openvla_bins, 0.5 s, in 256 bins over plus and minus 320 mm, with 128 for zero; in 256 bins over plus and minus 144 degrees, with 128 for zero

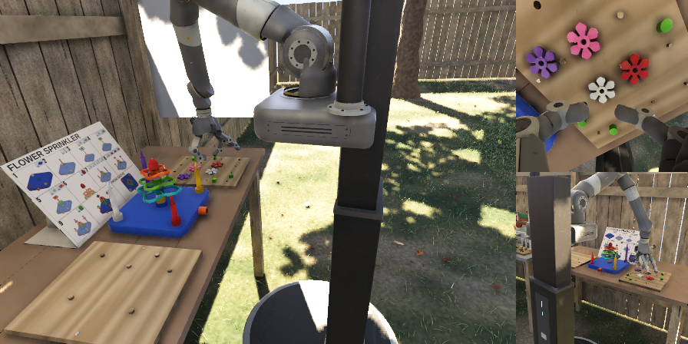R -198 -61 1278, 6 90 43, 75 -32 57, 32, tips 0 -29 158, 30 125 157, 0 27 160, -30 124 157. Base. Camera 559, -5 -90 -43

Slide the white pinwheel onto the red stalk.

129 137 133 128 128 128 54 128 128 128 128 128 128 128 128 128 128 128 128 128 128 128
